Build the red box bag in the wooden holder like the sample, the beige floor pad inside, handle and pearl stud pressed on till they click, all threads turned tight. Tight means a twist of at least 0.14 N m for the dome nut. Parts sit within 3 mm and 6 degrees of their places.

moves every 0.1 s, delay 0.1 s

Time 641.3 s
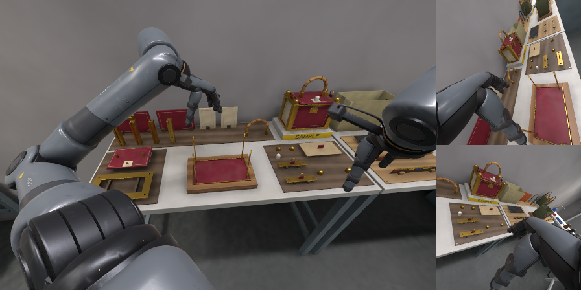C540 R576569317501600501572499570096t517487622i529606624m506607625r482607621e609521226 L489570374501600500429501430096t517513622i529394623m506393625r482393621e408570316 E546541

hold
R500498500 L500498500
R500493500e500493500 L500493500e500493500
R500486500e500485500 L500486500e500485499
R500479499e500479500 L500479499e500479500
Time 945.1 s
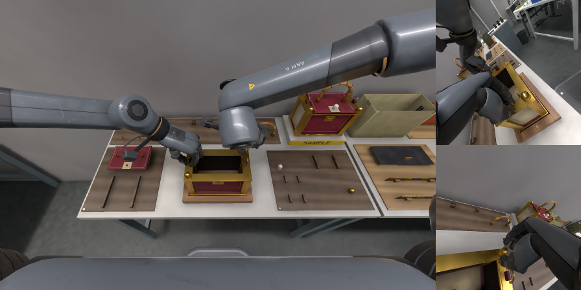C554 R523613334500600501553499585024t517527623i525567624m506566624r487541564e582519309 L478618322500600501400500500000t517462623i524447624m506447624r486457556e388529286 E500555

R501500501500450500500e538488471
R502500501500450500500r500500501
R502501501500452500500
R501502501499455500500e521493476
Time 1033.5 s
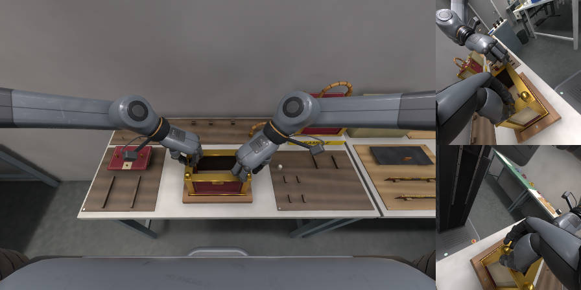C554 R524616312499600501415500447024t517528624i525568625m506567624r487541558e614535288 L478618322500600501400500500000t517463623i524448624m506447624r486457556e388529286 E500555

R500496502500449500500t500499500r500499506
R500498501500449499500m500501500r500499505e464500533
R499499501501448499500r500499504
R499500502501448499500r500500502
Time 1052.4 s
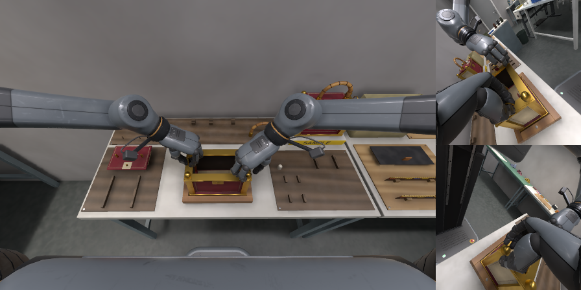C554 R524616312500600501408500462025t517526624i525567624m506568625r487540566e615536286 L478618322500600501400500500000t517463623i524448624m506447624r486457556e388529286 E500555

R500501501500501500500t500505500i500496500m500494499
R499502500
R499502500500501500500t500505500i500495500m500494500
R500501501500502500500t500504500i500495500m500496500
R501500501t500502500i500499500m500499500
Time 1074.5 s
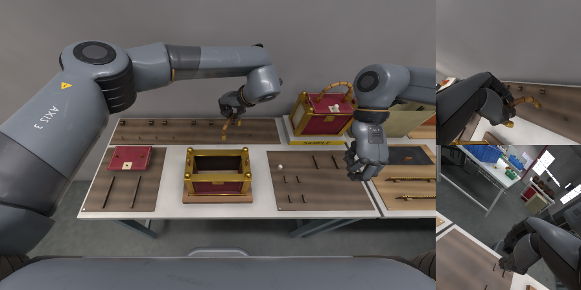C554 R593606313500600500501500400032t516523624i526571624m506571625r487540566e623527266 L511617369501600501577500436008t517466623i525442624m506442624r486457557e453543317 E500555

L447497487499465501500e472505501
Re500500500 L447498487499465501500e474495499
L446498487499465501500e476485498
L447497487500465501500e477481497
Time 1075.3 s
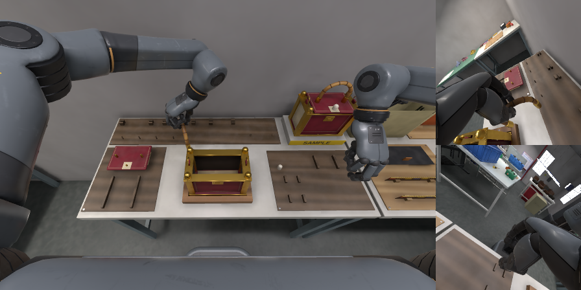C554 R593606313500600501501501400032t516523624i526571624m506571625r487540566e622527266 L466614358498600501595501533008t517466623i525442624m506442624r486457557e430536315 E500555

L447497488499466500500e465497487
L447497487499466501500e463501484
L447497488500466501500
L447497488500466500500
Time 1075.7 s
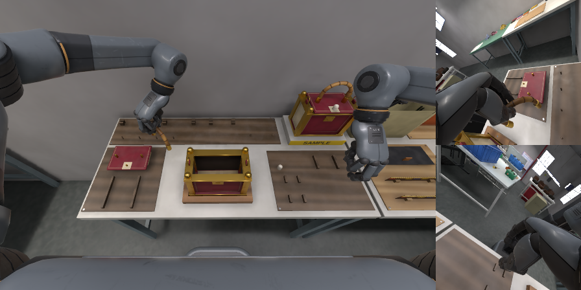C554 R593606313500600500501500400032t516523624i526571624m506571625r487540566e622527266 L443613353498600500566501575008t517466623i525442624m506442624r486457557e415534310 E500555

L448497488499466500500
L450498488499467500500
L456500490499472501500
L465504492500477501500
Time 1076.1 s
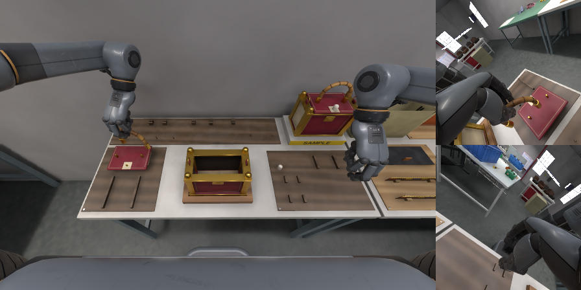C554 R593606313500600500501500400032t516523624i526571624m506571625r487540566e623527266 L421612348498600499523501597008t517466623i525442624m506442624r486457557e400535300 E500555

L477512495500485500500
L487520497500491500500
R500500500 L494523498
L498520499
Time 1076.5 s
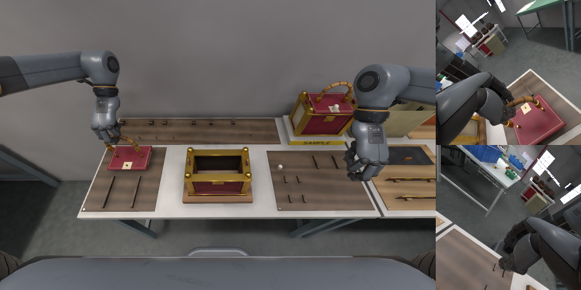C554 R593606313500600501501501400032t516523624i526571624m506571625r487540566e623527266 L413618346498600498502502600008t517466623i525442624m506442624r486457557e395538296 E500555

L500512500
L501504500500500500500
hold
hold
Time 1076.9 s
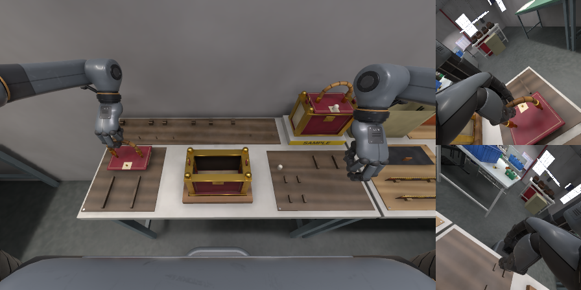C554 R593606313500600500501500400032t516523624i526571624m506571625r487540566e623527266 L412622345498600498502502600008t517466623i525442624m506442624r486457557e395541297 E500555

L499503500
L499506501
L499507501
L500506500
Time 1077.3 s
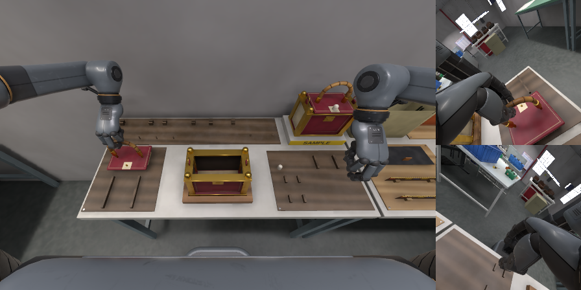C554 R593606313500600501501501400032t516523624i526571624m506571625r487540566e623527266 L412624346498600498502502600008t517466623i525442624m506442624r486457557e395541297 E500555

L500507500
L500507500
L500508500
L500508500
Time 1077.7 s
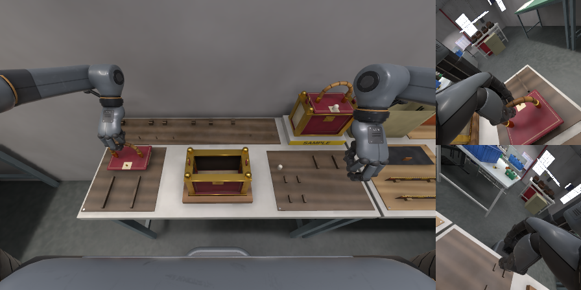C554 R593606313500600501501501400032t516523624i526571624m506571625r487540566e623527266 L412627346498600498502502600008t517466623i525442624m506442624r486457557e396543298 E500555

L500505500
hold
hold
Lt500493498i500505498m500503499
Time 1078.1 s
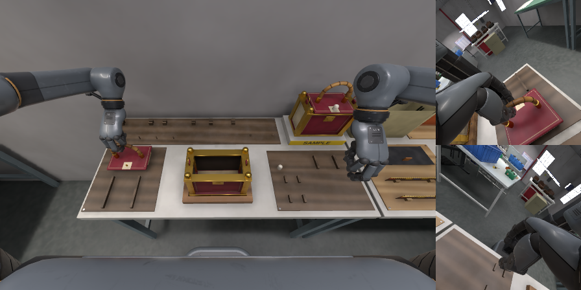C554 R593606313500600500501500400032t516523624i526571624m506571625r487540566e623527266 L412629346498600498502502600008t517466623i525442624m506442624r486457557e396544298 E500555

L500500500500499500500t500498500i500502500m500501500
Lt500501500i500499500m500499500
L500500500500500500500t500501500i500499500m500499500
Lt500501500i500498500m500498500
L500499499t500502500i500497500m500497500
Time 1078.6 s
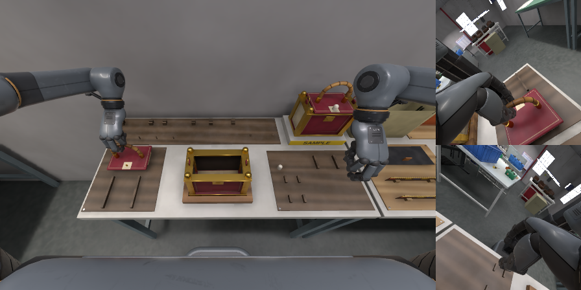C554 R593606313500600501501501400032t516523624i526571624m506571625r487540566e623527266 L412629346498600498502502600011t516468623i525440625m506441625r486457557e396544298 E500555

L500495499501499499500t500505500i501494500m500495500r500501502
L500490500m500495500r500501505
L500488500501498499500t500502500r500502506
L501489499501498499500r500502506
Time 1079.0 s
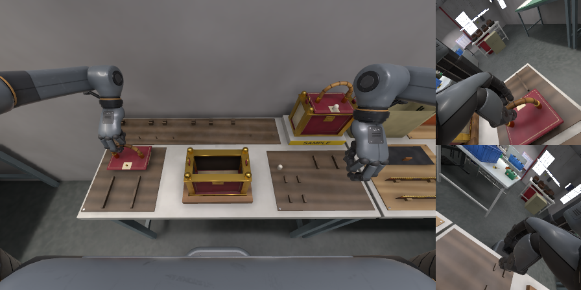C554 R593606313500600500501500400032t516523624i526571624m506571625r487540566e623527266 L412627346499600499501501600020t516472623i525435625m506436625r487458559e395543297 E500555

L500494499r500501505
hold
L500500500r500500502
hold
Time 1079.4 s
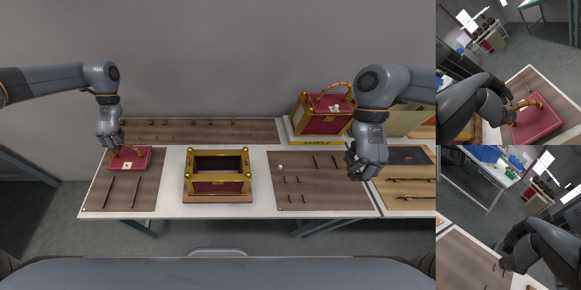C554 R593606313500600500501500400032t516523624i526571624m506571625r487540566e623527266 L412624346500600500499500600022t516472623i525434625m506434625r487460566e394542296 E500555

Lt501497500i500503500m500503500
Lt501495500i500505500m500505500
L500500500500499500500i500505500m500505500
Lt500496500i499505500m500505500
L500500500500501500500t500496500i499505500m500505500
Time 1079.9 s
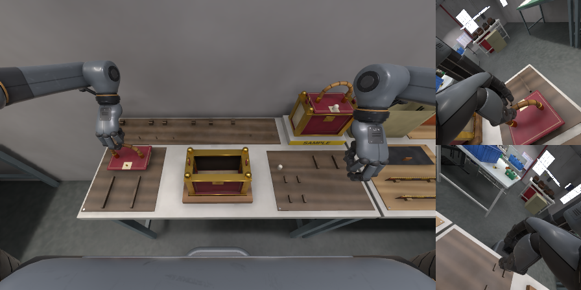C554 R593606313500600500501500400032t516523624i526571624m506571625r487540566e623527266 L412624346500600500499500600014t517468623i525438625m506439625r487460566e394542296 E500555

L500500500500501500500i499506500m500505500
L500500500500499500500t500496500i499506500m500505500
L500502500500500500500t500496500i499506500m500505500
L500503500t500496500m500504500
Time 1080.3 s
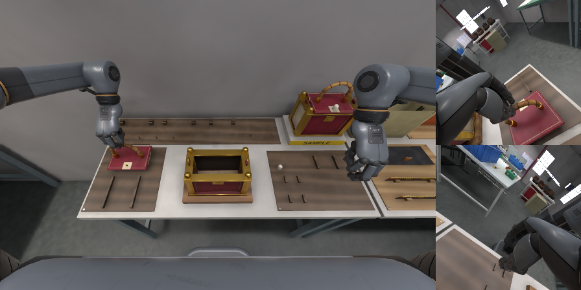C554 R593606313500600500501500400032t516523624i526571624m506571625r487540566e623527266 L412624346500600500498500600003t517464623i524445625m506445625r487460566e394542296 E500555

L500504501t500496500
L500505501i500502499
L499506500t500494498i500505498m500503499r500500499
L499508500
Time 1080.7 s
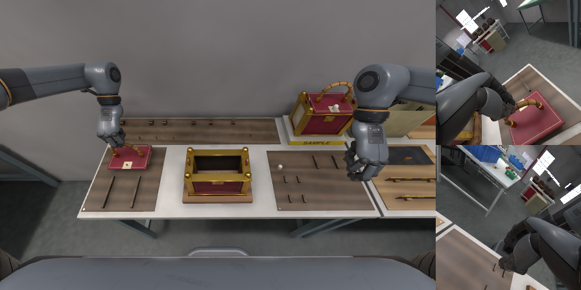C554 R593606313500600501501501400032t516523624i526571624m506571625r487540566e622527267 L412625346500600500499500600000t517461624i524448625m506449624r487460566e395543297 E500555

L499510501r500499498
L499511501
L498513501
L498514501
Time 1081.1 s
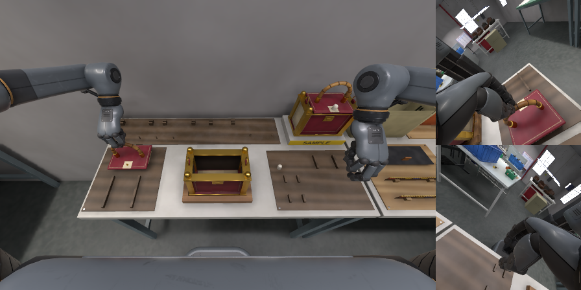C554 R593606313500600501501501400032t516523624i526571624m506571625r487540566e622527267 L412626347500600500499500600000t517461623i524450624m506450623r487459565e394543297 E500555

L498514501
hold
L498509502e502500502
Re499497501 L499505502e502498502
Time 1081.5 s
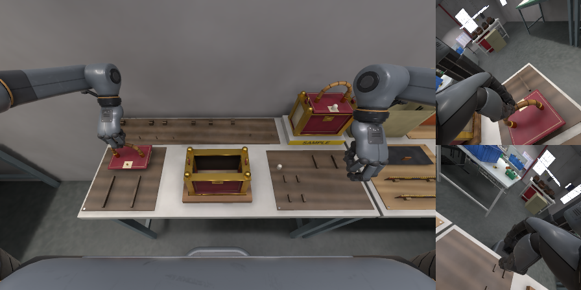C554 R593607313500600501501501400032t516523624i526571624m506571625r487540566e622527268 L412626347500600501499499600000t517461623i524450624m506450623r487459564e394543298 E500555

L499501501
L500497501t501495498
L500497501
L500498500t501495498i500503499
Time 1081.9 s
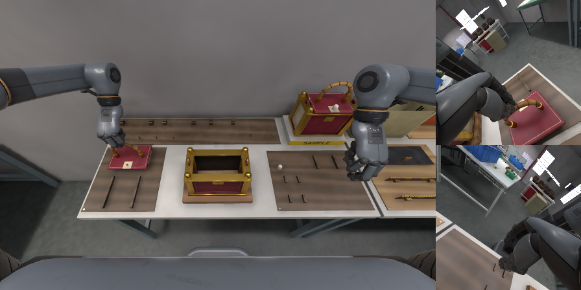C554 R593606313500600500501500400032t516523624i526571624m506571625r487540566e622527267 L412625346500600500499500600000t516460623i524450624m506450624r487459564e395542297 E500555

Lt501494498m500502499r500500499
Lt501493498i500504499
Lt501492498i500504498
Lt501497499i500500499m500497500
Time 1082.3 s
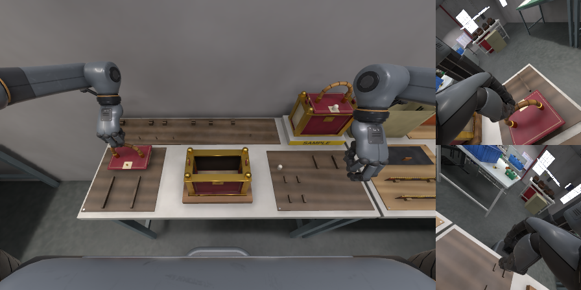C554 R593606313500600501501501400032t516523624i526571624m506571625r487540566e622527267 L412625346500600500499500600000t517460623i524449625m506451624r487459564e395542297 E500555

Lt500506500i501491500m500489500r500501502
Lt500512501i501486501m500484501r500501503
Lt500512501i501487500
hold
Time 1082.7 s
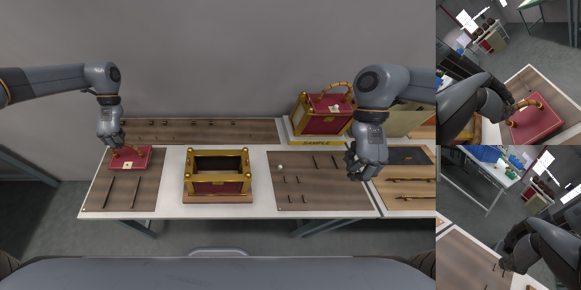C554 R593607313500600500501500400032t516523624i526571624m506571625r487540566e622527267 L412625346500600500499500600007t517465623i525442625m506441624r487460565e395542296 E500555

hold
L499504500
L499509501t500501500
L499511501
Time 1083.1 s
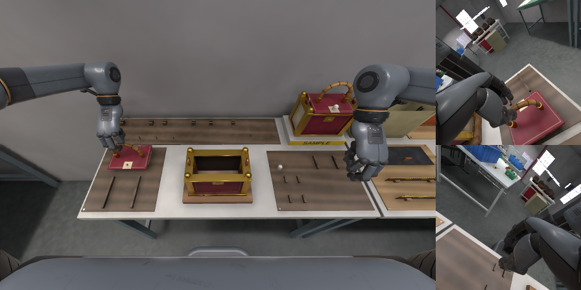C554 R593607313500600500501500400032t516523624i526571624m506571625r487540566e622527267 L412626346500600500499500600021t517472624i525434624m506434625r487460566e395542297 E500555

L499510501
L500506500
L500502500
hold
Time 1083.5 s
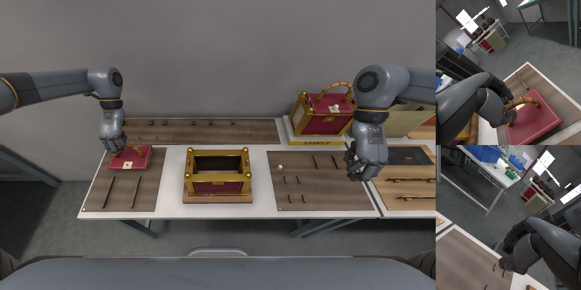C554 R593607313500600500501500400032t516523624i526571624m506571625r487540566e622527267 L412629346500600500499500600022t517472624i525434624m506434625r487460566e396544297 E500555

hold
Lt500497500i500502500m500503500
Lt500495500i500504500m500505500
Lt500495500i500504500m500505500
Lt500496500i500504500m500505500
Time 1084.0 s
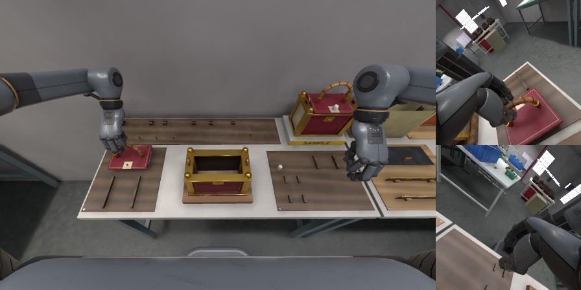C554 R593607313500600500501500400032t516523624i526571624m506571625r487540566e622527267 L412630346500600500499500600018t517470624i525436624m506437625r487460566e396544297 E500555

Lt500496500i500504500
Lt501492498i500503499m500504498
Lt502481493i499507497m500508495r500500497
Lt503476490i499510496m500511494
